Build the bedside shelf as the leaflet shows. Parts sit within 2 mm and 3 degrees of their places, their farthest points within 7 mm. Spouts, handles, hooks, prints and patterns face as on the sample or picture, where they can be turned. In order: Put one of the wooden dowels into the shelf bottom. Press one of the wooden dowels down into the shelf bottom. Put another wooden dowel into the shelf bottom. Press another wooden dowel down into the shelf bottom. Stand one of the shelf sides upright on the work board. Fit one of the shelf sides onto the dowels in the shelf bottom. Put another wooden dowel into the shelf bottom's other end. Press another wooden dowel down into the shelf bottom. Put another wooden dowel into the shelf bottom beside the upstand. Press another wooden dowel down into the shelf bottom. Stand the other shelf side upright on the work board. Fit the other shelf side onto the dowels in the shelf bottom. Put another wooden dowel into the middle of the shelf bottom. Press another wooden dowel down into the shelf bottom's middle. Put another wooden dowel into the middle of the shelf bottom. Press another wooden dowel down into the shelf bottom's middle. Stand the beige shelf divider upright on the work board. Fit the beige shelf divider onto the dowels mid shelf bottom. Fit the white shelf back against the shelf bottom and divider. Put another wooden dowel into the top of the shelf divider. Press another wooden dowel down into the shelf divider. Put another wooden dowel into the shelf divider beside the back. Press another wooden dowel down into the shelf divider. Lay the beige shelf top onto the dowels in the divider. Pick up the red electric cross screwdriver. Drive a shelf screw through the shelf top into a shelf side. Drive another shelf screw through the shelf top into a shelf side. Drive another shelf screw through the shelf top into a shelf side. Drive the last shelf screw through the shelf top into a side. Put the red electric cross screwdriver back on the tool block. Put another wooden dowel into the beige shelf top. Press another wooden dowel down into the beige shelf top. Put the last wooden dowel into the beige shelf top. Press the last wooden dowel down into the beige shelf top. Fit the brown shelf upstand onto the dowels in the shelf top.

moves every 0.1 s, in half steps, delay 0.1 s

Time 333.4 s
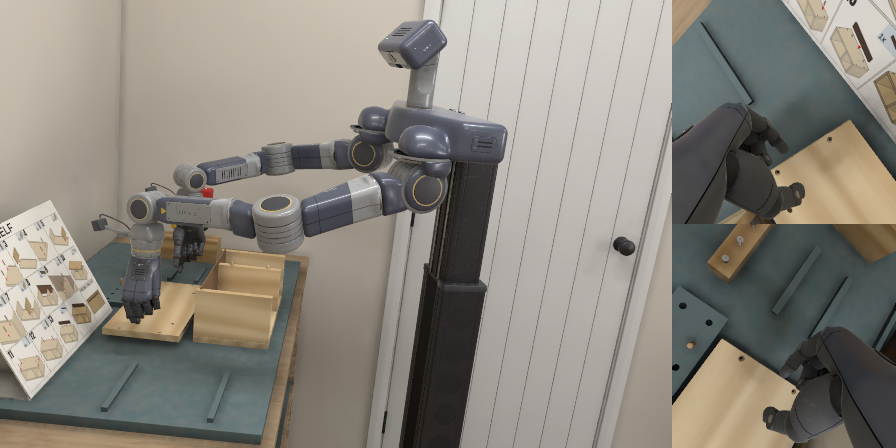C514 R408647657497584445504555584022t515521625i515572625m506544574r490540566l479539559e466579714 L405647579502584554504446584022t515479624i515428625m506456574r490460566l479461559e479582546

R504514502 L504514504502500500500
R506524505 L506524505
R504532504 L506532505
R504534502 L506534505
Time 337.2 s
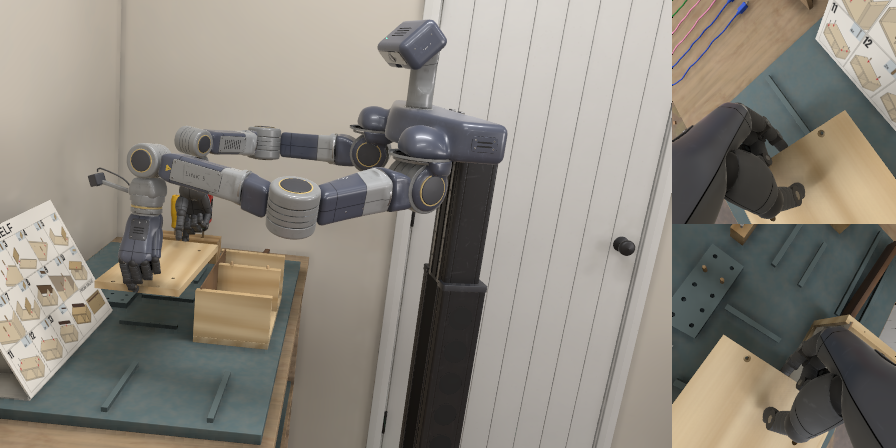C514 R416619626496585448508552585023t515521625i514574625m506543574r490540566l479539559e457566695 L410619554503587549506451587023t515479624i515426625m506456574r490460566l479461559e485569529

hold
Li503527493
Ri504472493 Li504528493 B499500499
Ri503472492 B497504496
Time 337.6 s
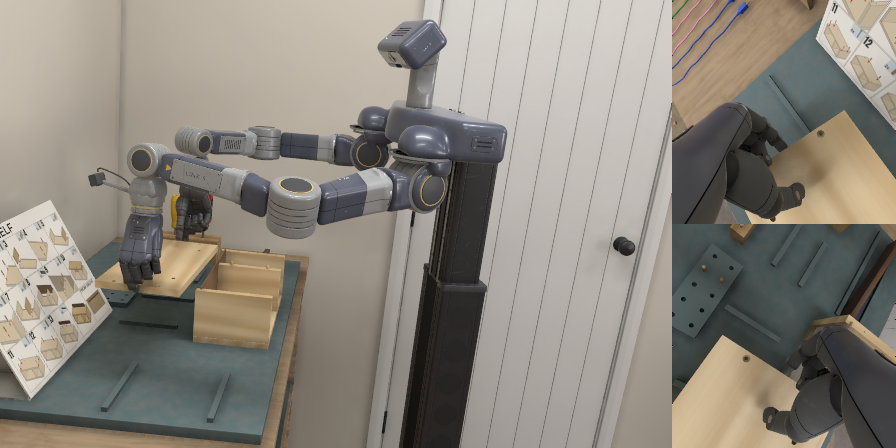C514 R416619626496585448508552585023t515521625i515574625m506543574r490540566l479539559e457566695 L410619555504587549506451587023t515479624i515426625m506456574r490460566l479461559e486569529

Ri503472492 Li504528492 B495510490
B492517484
Li503529492 B489522479
B486527474
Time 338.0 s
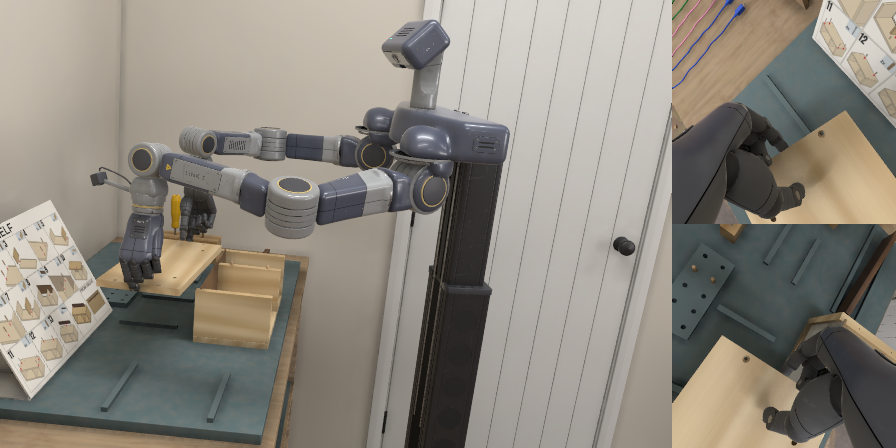C514 R419619628494585448511553584022t515521625i515573625m506543574r490540566l479539559e461566695 L411619556505587548509451587022t515479624i515427625m506456574r490460566l479461559e486569527

Ri503472492 B484533469
Li505528492 B482538465
L506498521 B480542460
B478546456
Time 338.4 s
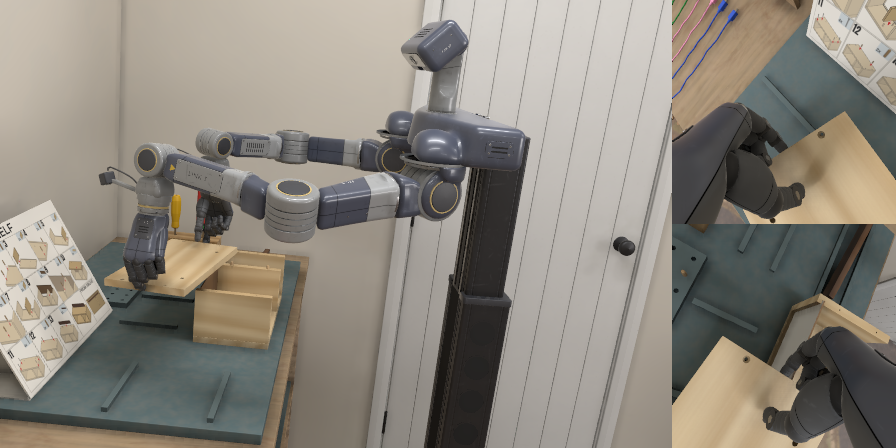C514 R429619627489585449519552583022t515521625i514573625m506543574r490540566l479539559e476566690 L414619556510587548518451585022t515479624i515427625m506457574r490460566l479461559e485569521

Li503529491 B477551452
B475555449
B474558446
B473560443
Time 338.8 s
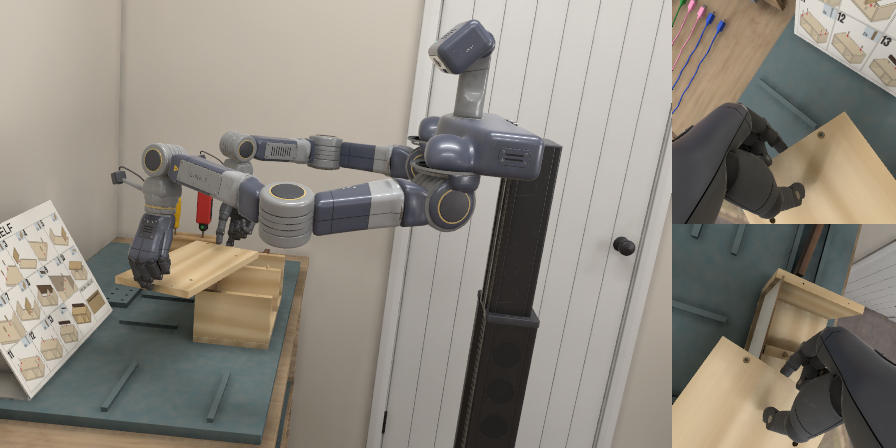C514 R444619625481585451531552579022t515521625i514573625m506543574r490540566l479539559e499566681 L418619557517587546530451582022t515479624i514427625m506456574r490460566l479461559e483569512

Ri505472492 B472562441
R496496479i505472491 B471564440
Ri504471491 B470566439
B470566437
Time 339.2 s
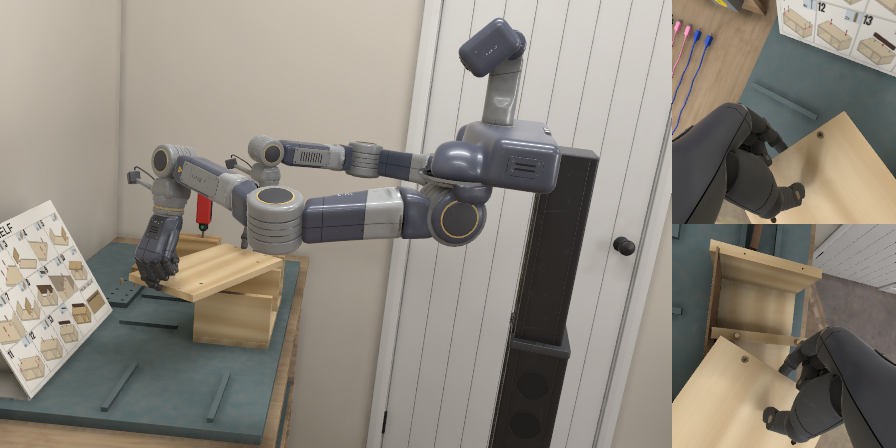C514 R460619620473585455545552572022t515521625i517572625m506543574r490540566l479539559e524566665 L423619557525587542545451575022t515479624i514427625m506456574r490460566l479461559e479569502

B470566437
B471566438
B471565439
Li505528492 B472564440
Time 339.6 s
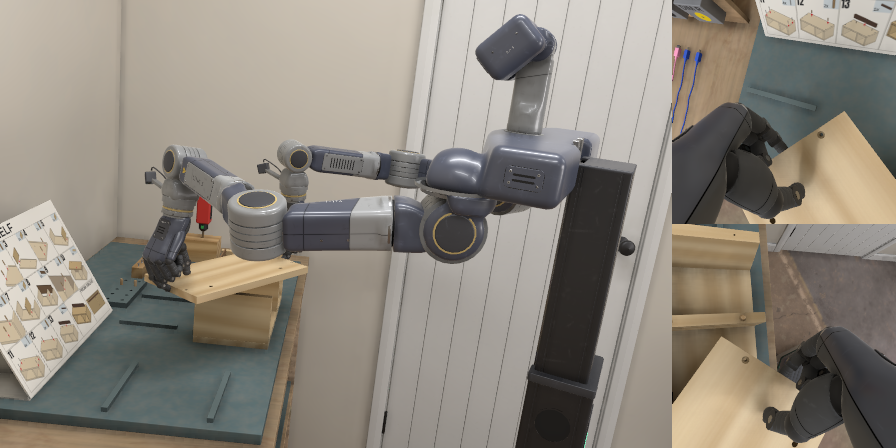C514 R477619611464585461558552562022t515521625i515572625m506543574r490540566l479539559e548566643 L429619557533587536558451565022t515479624i514427625m506456574r490460566l479461559e473569492

Ri504473492 B472562442
B473559445
Ri503473492 B474556447
B476553450
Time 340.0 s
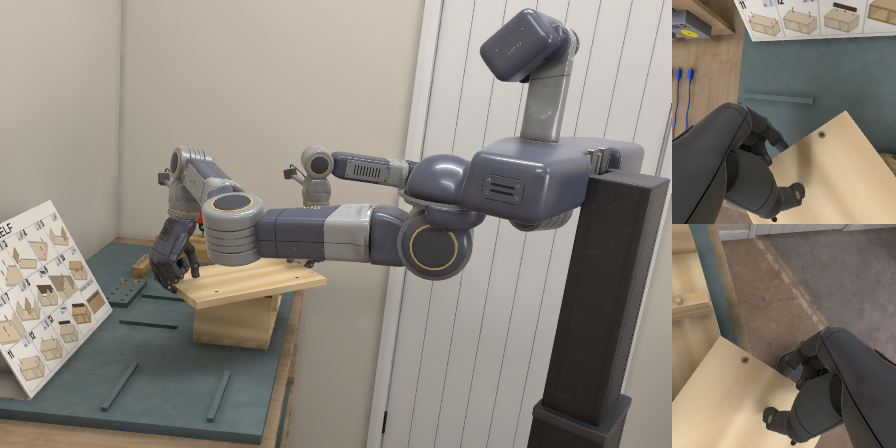C514 R490619600458585468568552551022t515521625i517572625m506543574r490540566l479539559e566566619 L433619555538587530568451554022t515479624i516427625m506456574r490460566l479461559e466569484

B477549453
B479544458
B481540462
B483535466
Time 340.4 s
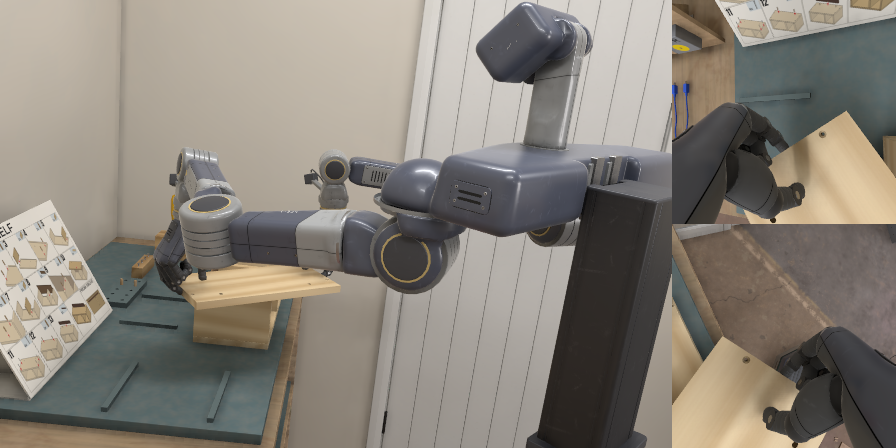C514 R499619590455585474574552542022t515521625i514572625m506543574r490540566l479539559e578566597 L436619553542587525575451544022t515479624i516427625m506456574r490460566l479461559e459569478

B485530471
Ri504473493 B488525476
B490520481
B493514487
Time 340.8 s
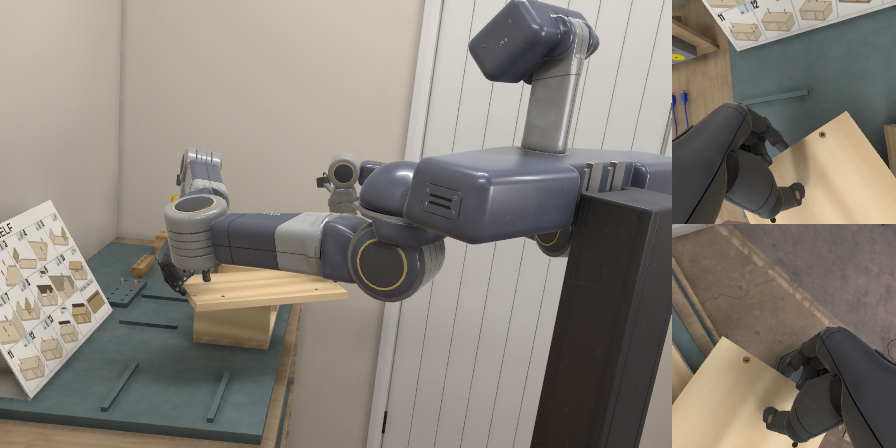C514 R504619583452585478578552535022t515521625i514572625m506543574r490540566l479539559e583566583 L438619552544587521579451538022t515479624i516427625m506456574r490460566l479461559e454569475

B496508493
hold
hold
Ri505473492
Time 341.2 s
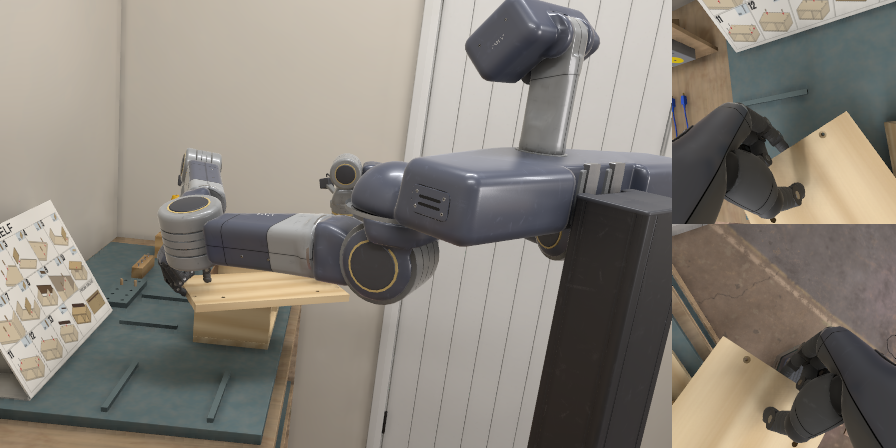C514 R504619582452585479578552534022t515521625i514573626m506543574r490540566l479539559e585566579 L438619552545587520579451536022t515479624i516427625m506456574r490460566l479461559e452569474

hold
hold
Li503529491
hold
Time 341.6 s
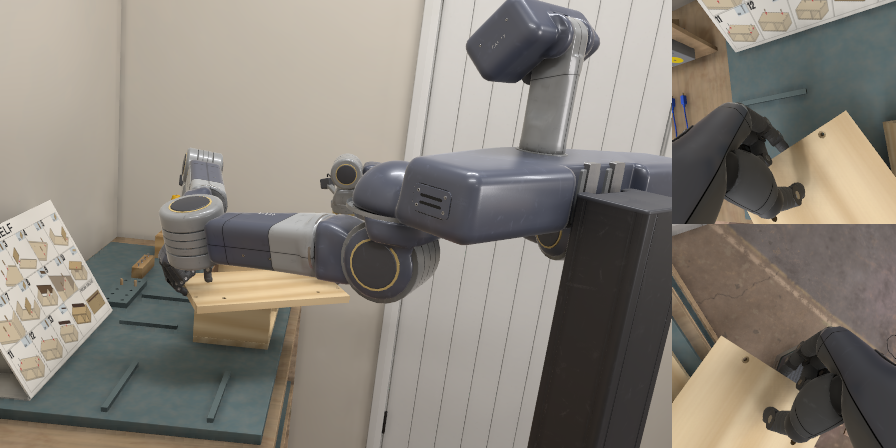C514 R505619582452585479578552534022t515521625i516572626m506543574r490540566l479539559e585566579 L439619552544587520579451536022t515479624i516427625m506456574r490460566l479461559e452569474

hold
hold
Ri503473491
R485496484
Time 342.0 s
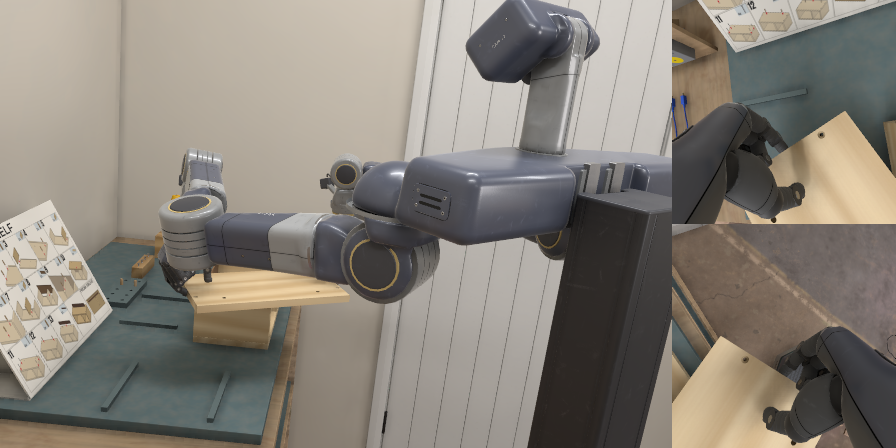C514 R505619582452585479578552534022t515521625i516572626m506543574r490540566l479539559e585566579 L438619552545587520579451536022t515479624i515427625m506456574r490460566l479461559e452569474

R480496478i502473491 L520498504
R471496471 L512498499
R456496457497498506500i502474492 L497498486503506494500
R441496444497500506500i504474492 L483498472
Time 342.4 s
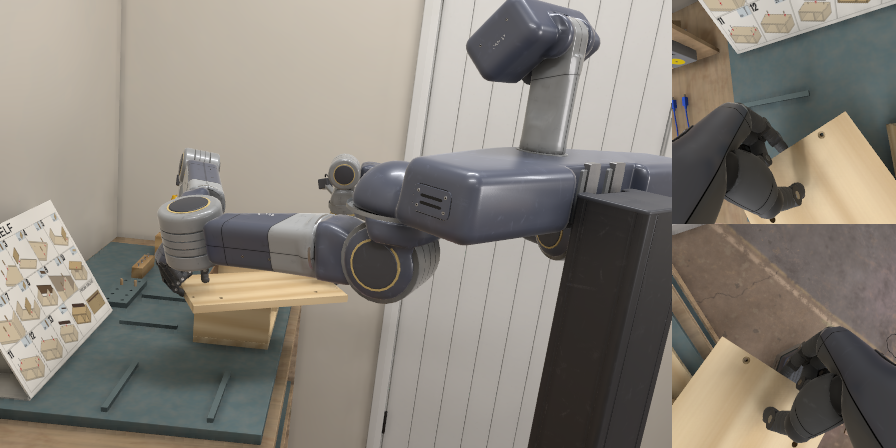C514 R503619580452585479579552533022t515521625i514572625m506544574r490540566l479539559e583566578 L437619551544587520580451536022t515479624i515427625m506456574r490460566l479461559e452569473

R429496431 L470498459502506496500
R421496422497500508500e427496471 L461500452
R420498420i504474493 L461502452502506498500
R423502424499500508500 L462508454e491502469
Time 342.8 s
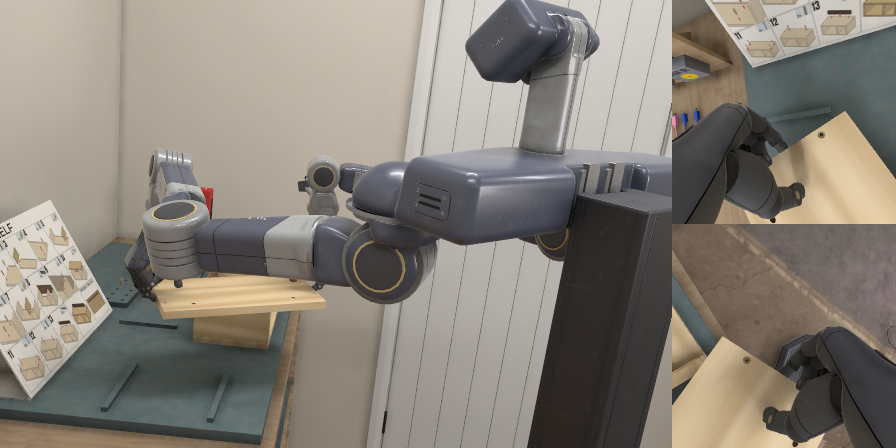C514 R491619568452585480579552532022t515521625i514572625m506544574r490540566l479539559e572566574 L424619539544588519580452535022t515479624i515427625m506456574r490460566l479461559e449570465

R431518431 L472522461502506498500e492506475
R438536439497500506500 L479538470500506498500
R447554448 L488558479500506498500
R454568453497500508500i505472492 L494572483502504498500
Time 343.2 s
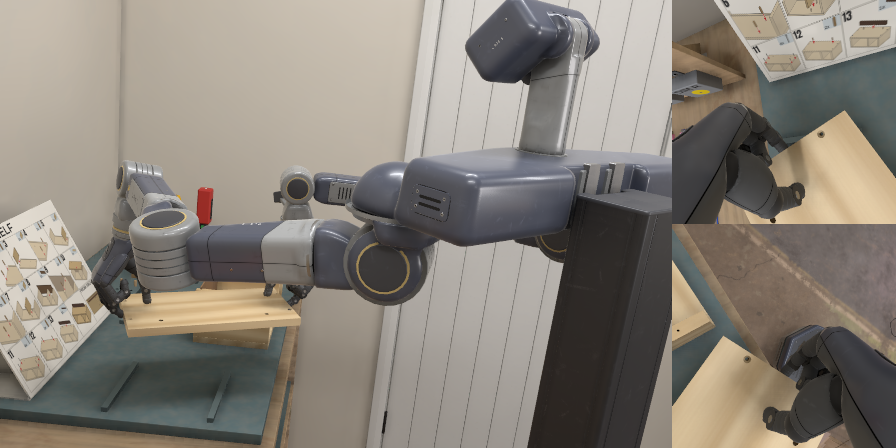C514 R480625557452586481580552531022t515521625i514574625m506544574r490540566l479539559e560568567 L413625529543589517582454534022t515479624i515427625m506456574r490460566l479461559e447571457

R458576458 L497582486502504498500
R460576460e468534463 L499582488500504500500
R464568462 L503574490
R467554465i503471491 L507562495502504498500
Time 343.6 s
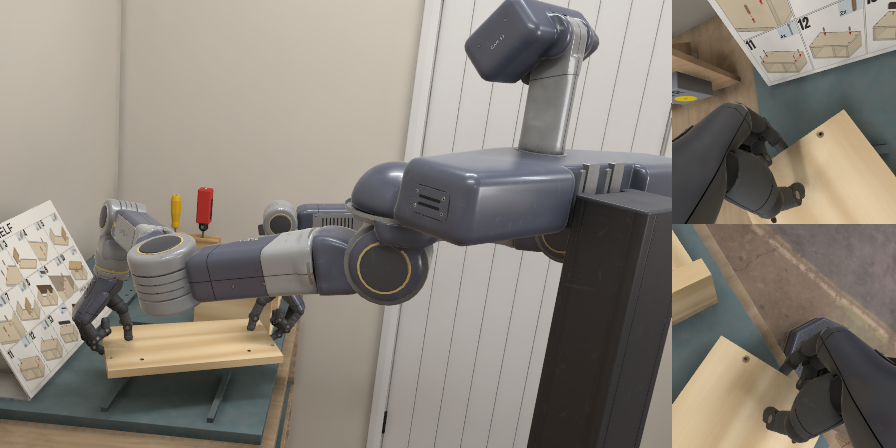C514 R474642551452585481580552531023t515521625i516574626m506544574r490540566l479539559e553576560 L407642523541590516583456534022t515479624i515427625m506456574r490460566l479461559e448579455

R473536471 L512544499502504498500e505516507
R478520478 L518526504
R484506482i502470491 L521510510
R485498484 L525504513502502496500
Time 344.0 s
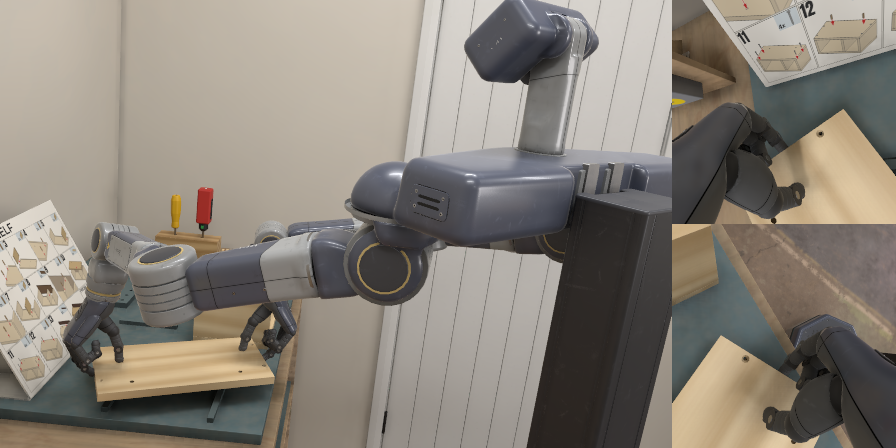C514 R471651548452585481580552531022t515521625i517573626m506544574r490540566l479539559e550580556 L404650521540590515584457533022t515479624i515427625m506456574r490460566l479461559e448583454

hold
hold
hold
Ri505470491
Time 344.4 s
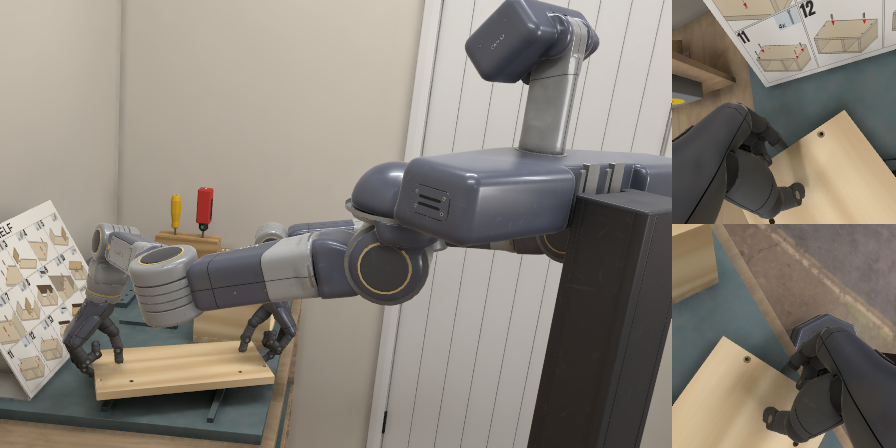C514 R471651548451585481580552531022t515521625i514573625m506543574r490540566l479539559e550580555 L404650521539591515584458534022t515479624i515427625m506456574r490460566l479461559e449583454

hold
R485496486 L525504513
R485502486 L525510513
R485512486 L527520513
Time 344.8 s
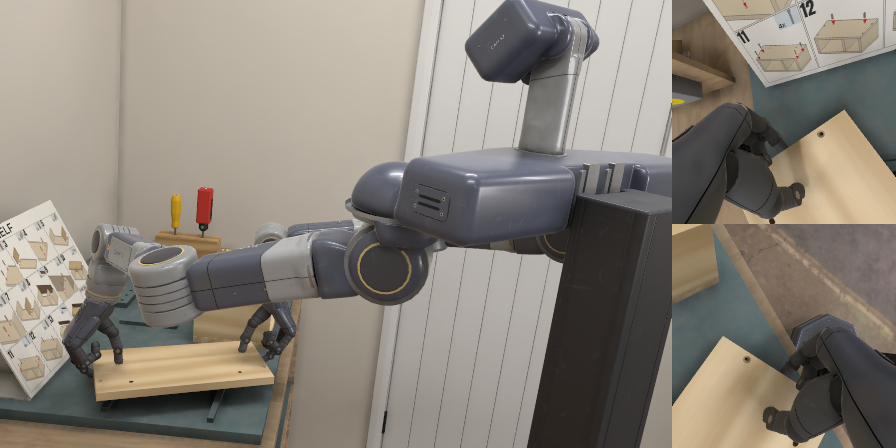C514 R471651548451585481579552531022t515521625i514573625m506543574r490540566l479539559e550581555 L404651521539591515584458534022t515479624i515427625m506456574r490460566l479461559e449583454

R487518485 L527526513
R485518484 L525526515
R485514486i505470490 L525522515
R485508486 L527516513
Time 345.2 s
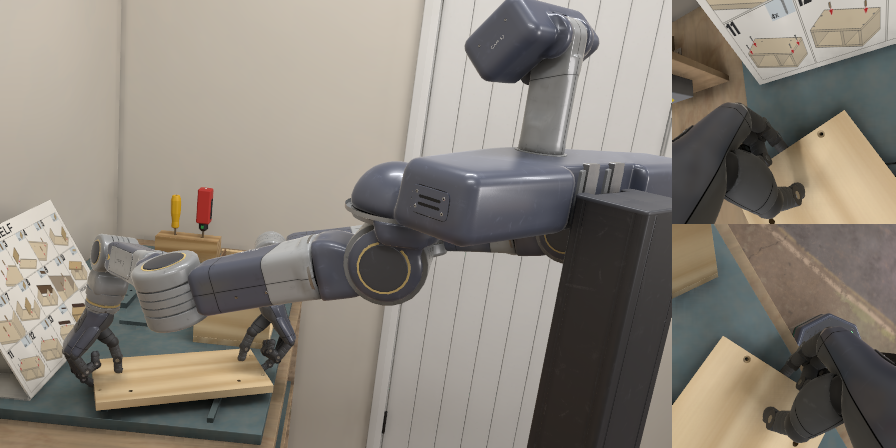C514 R471656548451585481580552531022t515521625i514573625m506543574r490540566l479539559e549583554 L404656521539591515584458534022t515479624i515427625m506456574r490460566l479461559e449585455

R487502487 L527510513
hold
R485494486
Ri504472491
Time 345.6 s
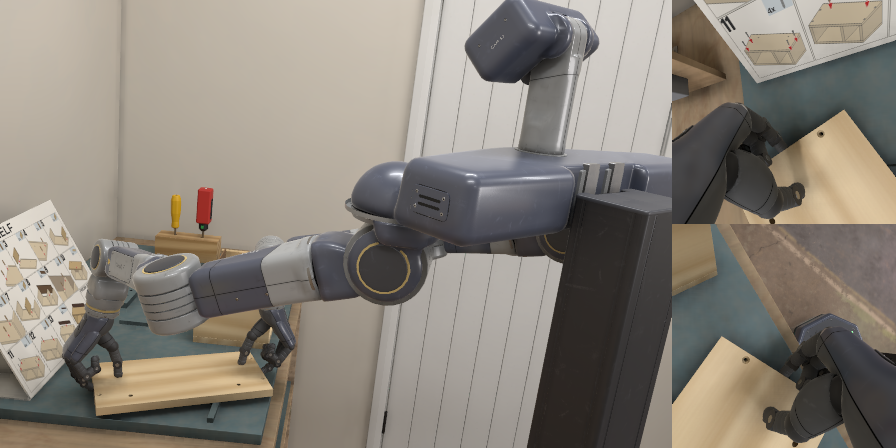C514 R471658548451585481580552531021t515521625i515572625m506543574r490540566l479539559e549584554 L404657521539591515584458534022t515479624i515427625m506456574r490460566l479461559e450586455

hold
hold
R487494487 L525502513
R489494487i504472492 L523502512
R493492489 L519500512
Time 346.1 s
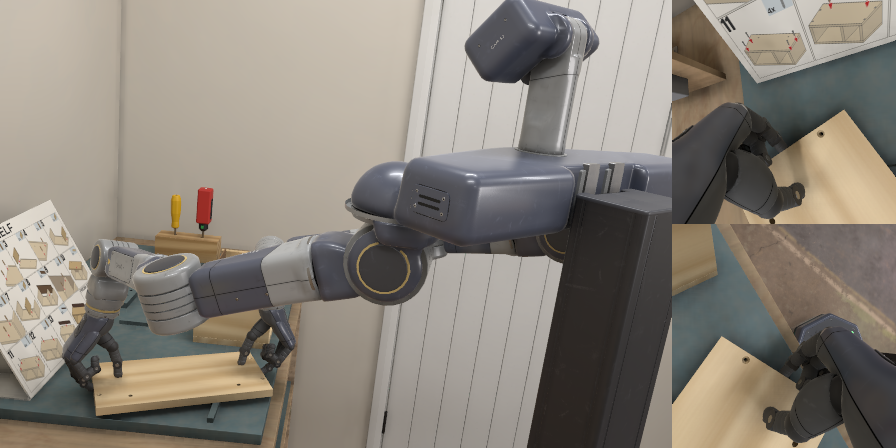C514 R471658548451585481580552531021t515521625i515572625m506543574r490540566l479539559e549584554 L404658521539591515584458534022t515479624i515427625m506456574r490460566l479461559e450586455

R497492492i504473492 L513500509
R501494494 L511500507
R503494494i503477493 L510498505i504526492
R504494496i502480494e503494506 L506498503i503523492
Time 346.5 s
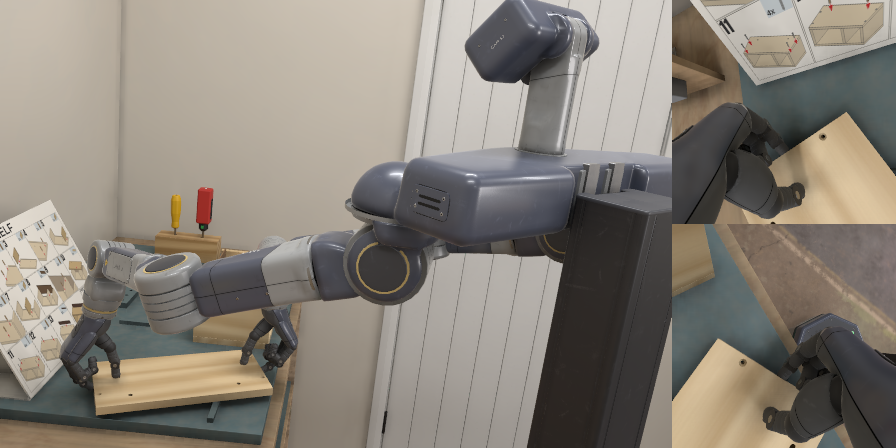C514 R472658548451585481579553531019t515521625i517566625m506543574r490540566l479539559e551584555 L403658520540590516584457533019t515479624i515432625m506456574r490460566l479461559e450586456

R506494497i501483494 L502496502i503519493
R504484496i501487495 L502488502i502515495
R504474498i500490497 L506476503i502510497
R502462498i500494498 L506466501i501506498
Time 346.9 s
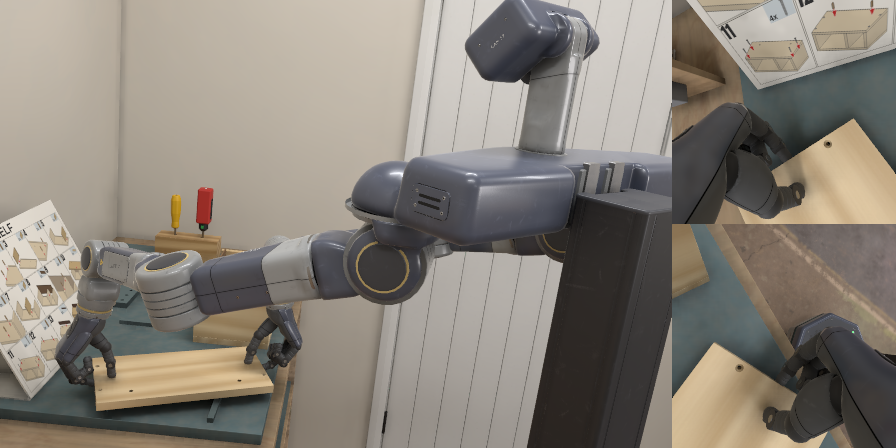C514 R474657548450584480578554531015t515521625i517559623m506543574r490540566l479539559e553584558 L401657520541590516584456533014t515479624i517442622m506456574r490460566l479461559e450586457

R500456496i499497499 L508458501i501502499
R504462500i498513503 L504460498i499490503
R504472500i498517504 L502470498i498483505
R504484500i499515503 L502484498i498484504
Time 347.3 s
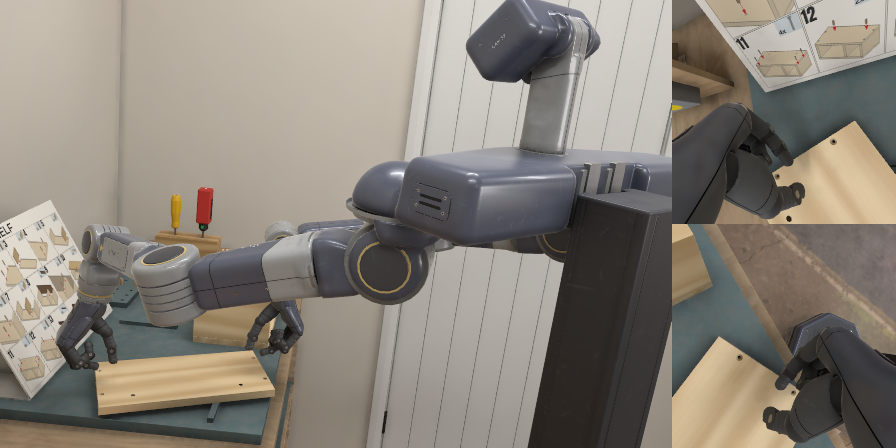C514 R474649548449584480578555531014t515521625i517557622m506544574r490540566l479539559e554581560 L402650520541590516584456532013t515479624i518444622m506456574r490460566l479461559e449583456

L502492500
L504496500i499495500
Ri499502500
hold
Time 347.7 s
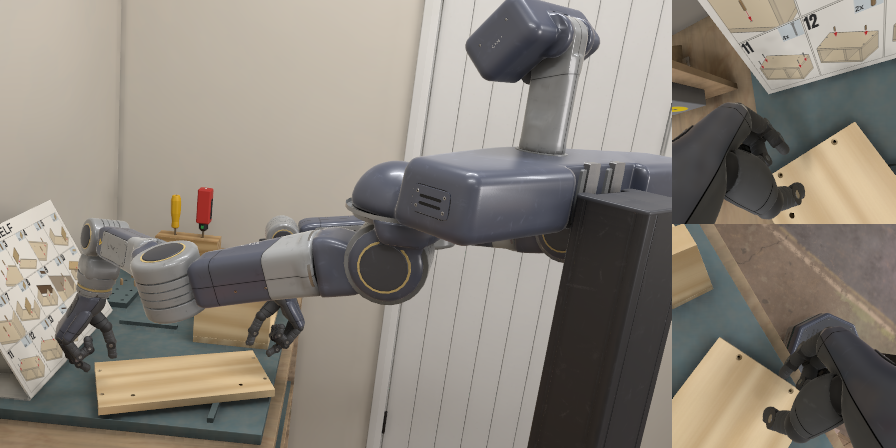C514 R474647548449584480578555531021t515521625i516571625m506544574r490540566l479539559e554580560 L402648520542590516584455532022t515479624i515428625m506456574r490460566l479461559e449582456

B501497503
B504491511
B509483522
B513475533
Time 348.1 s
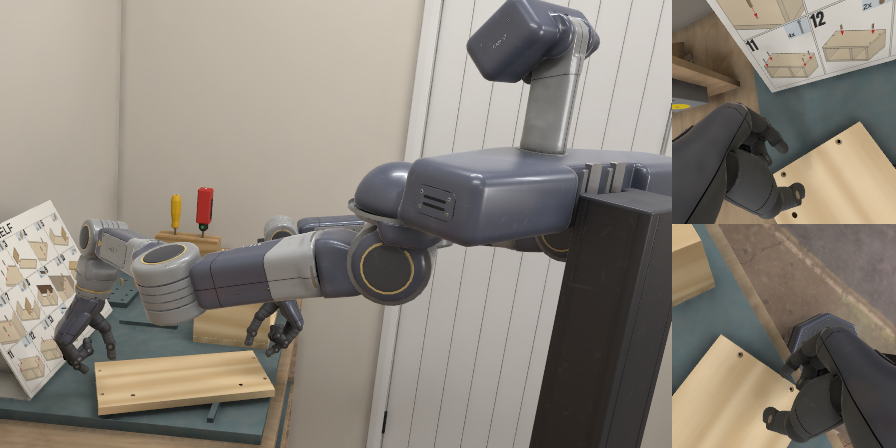C514 R473647548450584479577555533022t515521625i515572625m506544574r490540566l479539559e554580561 L402648518541589517583455534022t515479624i515428625m506456574r490460566l479461559e450582455

B517467542
B520460551
B523455559
B526451565
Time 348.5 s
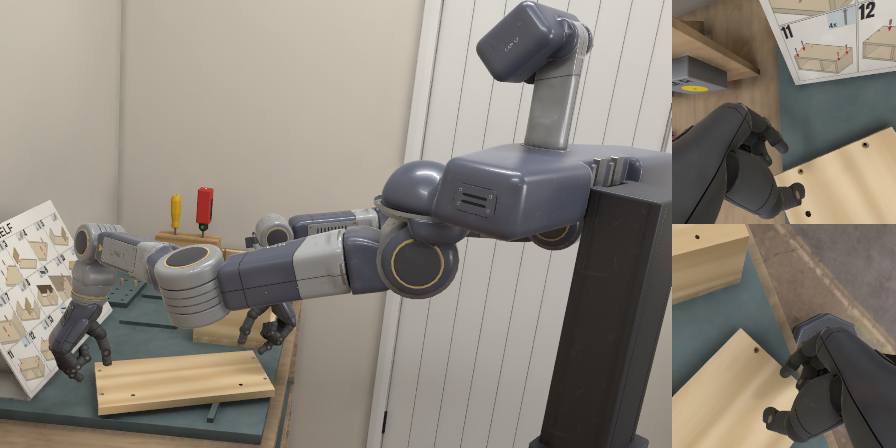C514 R469647550453584472572555543022t515521625i515572625m506544574r490540566l479539559e548580572 L402648511539590522577455545022t515479624i515428625m506456574r490460566l479461559e457582454

B529447570
B531443575
B533441578
B533441579
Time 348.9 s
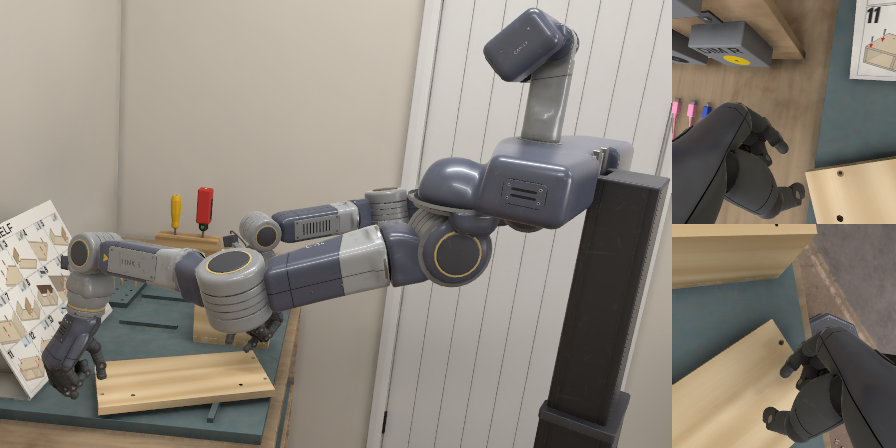C514 R462647550460584462561555558022t515521625i515572625m506544574r490540566l479539559e534580588 L405648497533589530566455561022t515479624i515427625m506456574r490460566l479461559e471582454

B533441579
B532442577
B531444574
B529447570
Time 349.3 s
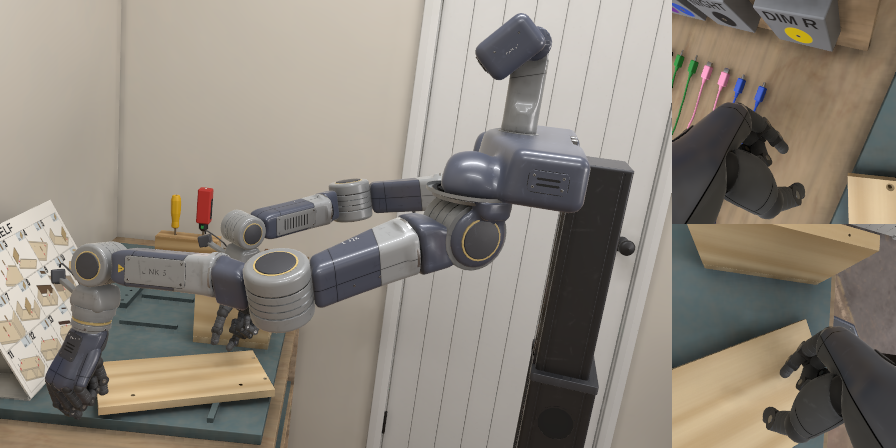C514 R454647548470584454545555570022t515521625i515572625m506544574r490540566l479539559e515580602 L411648483525590537549455575022t515479624i515427625m506456574r490460566l479461559e485582457

B526451565
B523456558
B520462549
B516469540
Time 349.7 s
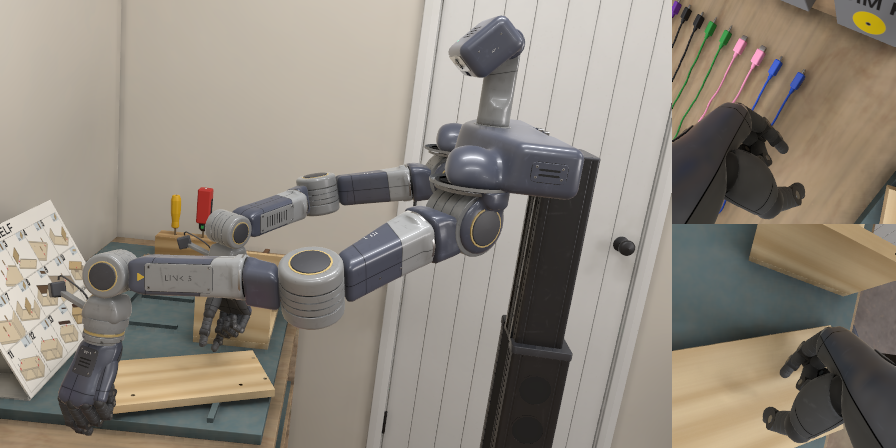C514 R448647546480584449531555578022t515521625i515572625m506544574r490540566l479539559e496580611 L418648474517590541534456583022t515479624i515427625m506456574r490460566l479461559e497582462

B512476531
B508484522
B504492511
hold
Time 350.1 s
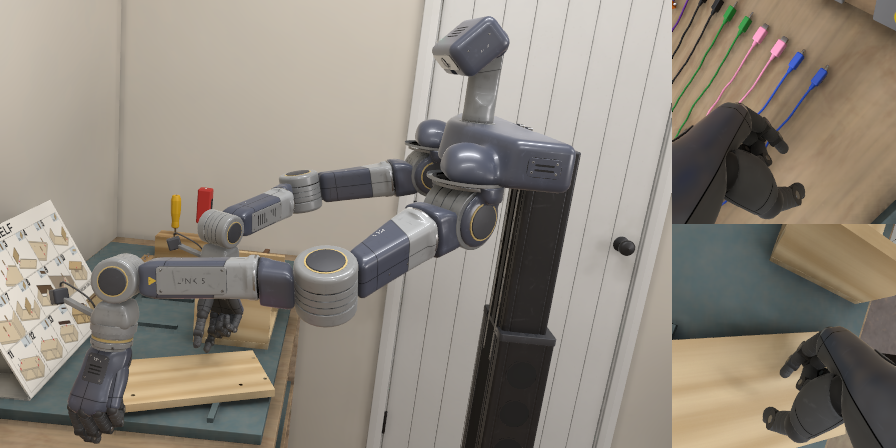C514 R445647544484584447525555580022t515521625i515572625m506544574r490540566l479539559e487580613 L422648470514590542527456585022t515479624i515427625m506456574r490460566l479461559e502582465

hold
hold
hold
hold
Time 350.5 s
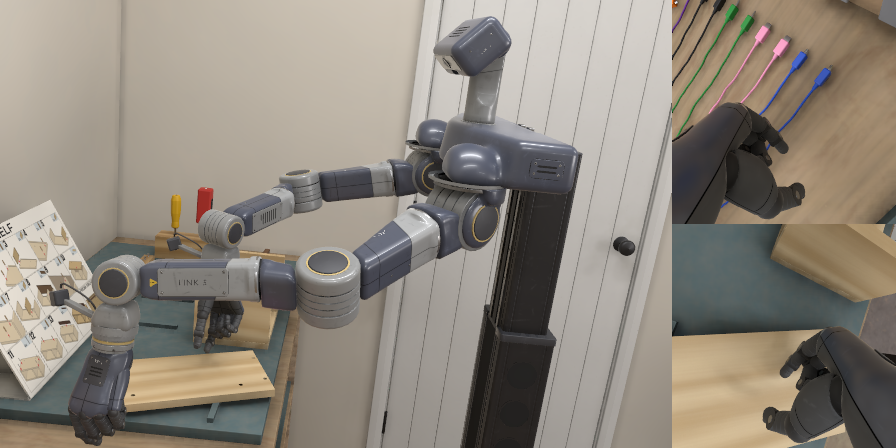C514 R446647543484584448524555580022t515521625i515572625m506544574r490540566l479539559e486580614 L422648469514589543527455585022t515479624i515427625m506456574r490460566l479461559e502582466

hold
hold
hold
L504498502
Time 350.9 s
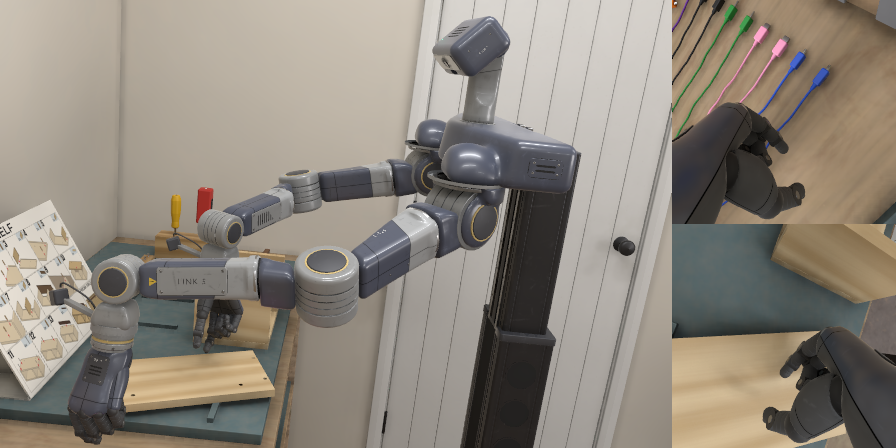C514 R445647544484584448525555580022t515521625i515572625m506544574r490540566l479539559e486580614 L422648470514590542527455585022t515479624i515427625m506456574r490460566l479461559e502582466

R500498504500498500500 L507498509500496502500
R497498508498494500500 L512498519502492502500
R493498511498488500500 L521498532504486504500
R489498513496482500500 L530496545508480505500
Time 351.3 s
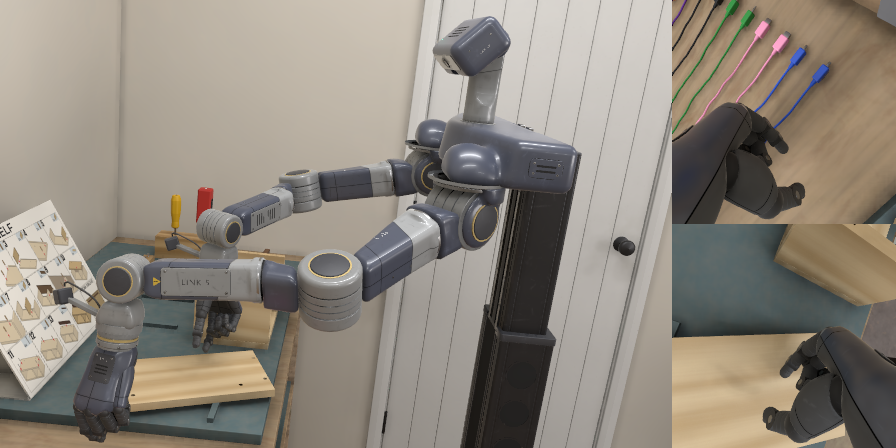C514 R445647545486583447522555580022t515521625i515572625m506544574r490540566l479539559e486580614 L423648472511589544524455586022t515479624i515427625m506456574r490460566l479461559e503583465

R482498516496476502500 L538496558509474507500
R480498520494472501500 L543496569509470509500
R478498520494470499500 L547498573509468509500e532526485
R476498520494470499500 L545498573511468509500
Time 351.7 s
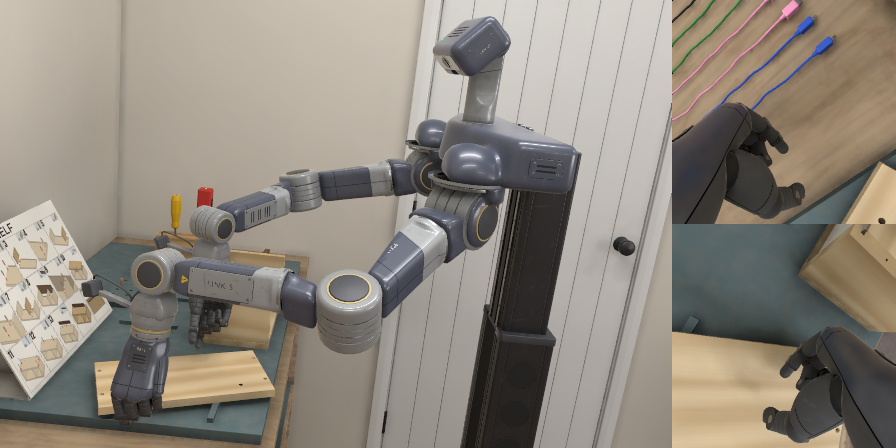C514 R441647548496581442507558581022t515521625i515572625m506544574r490540566l479539559e486580617 L430647486495586550510451586022t515479624i515427625m506456574r490460566l479461559e510589460

R476498520494468501500 L545498573511468509500
R478498520494468501500 L545498573511468509500
R478498520494470499500 L545496573511468509500e517532508
R478498520494470499500 L543496573511468509500e513530511
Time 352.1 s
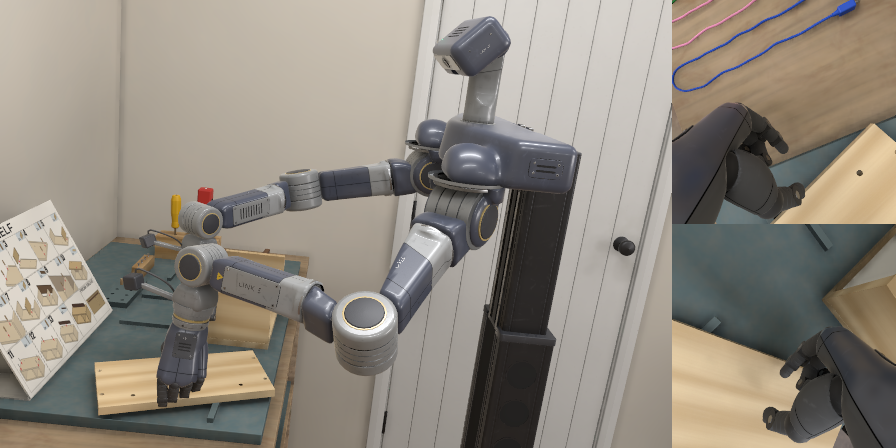C514 R436647551511579439488562578022t515521625i515572625m506544574r490540566l479539559e486580619 L439647502477581553493444583022t515479624i515427625m506456574r490460566l479461559e517596459

R482498516496474502500 L540498566509472507500e509530515
R487498513496480502500 L533500554508476505500e507528515
R491498507498486500500 L522500538506484505500e503518512
R495498506498492500500 L514498523504490502500
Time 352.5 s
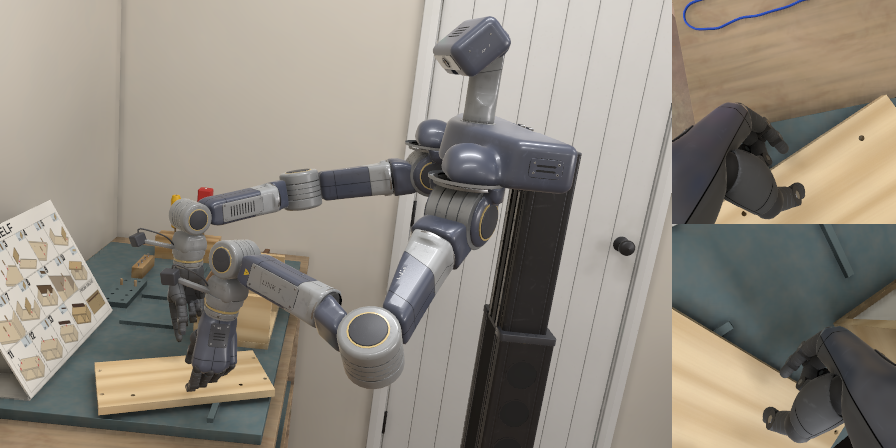C514 R432647554522577440475564572022t515521625i515572625m506544574r490540566l479539559e486580618 L446647514462576552480438576022t515479624i515427625m506456574r490460566l479461559e520602462

L509498511
hold
hold
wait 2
R502510502 L500510502
